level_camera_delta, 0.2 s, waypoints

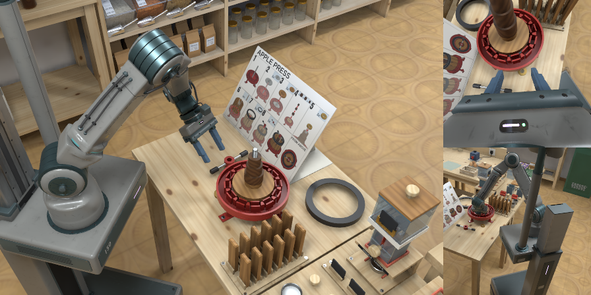R -28 998 1004, 47 79 -39, -64 0 -77, 60. Base. Camera 1936, 0 70 72, 100 0 0

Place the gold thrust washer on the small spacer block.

R474550503496479493500 B500500500
